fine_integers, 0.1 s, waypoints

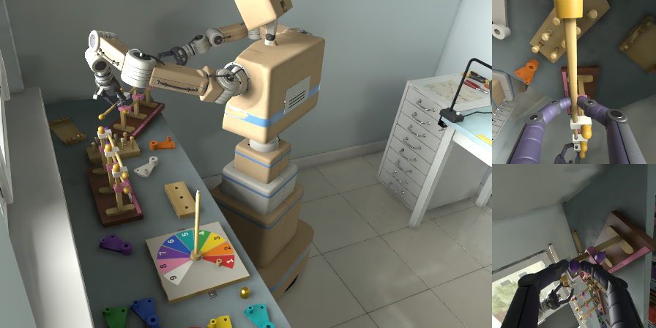R 563 57 183, 38 84 -38, -48 -17 -86, 15, tips 0 -15 146, 0 16 146. L 446 400 187, 14 -39 -91, 94 33 0, 5, tips 0 11 145, 0 -10 146. Base. Camera -777 1424 1051, 42 -70 -58, -82 -57 9
56321,5694,18297,-18055,7574,-344,1459,0,-1539,14610,0,1580,14602,44601,39982,18746,16051,22656,-3457,471,0,1105,14540,0,-1026,14602,0,0,0

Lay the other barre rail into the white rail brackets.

56327,5634,18297,-18049,7568,-342,54,0,-1157,14499,0,988,14408,44956,38768,18746,15921,22690,-3403,0,0,187,14124,0,186,14091,-13,2,3
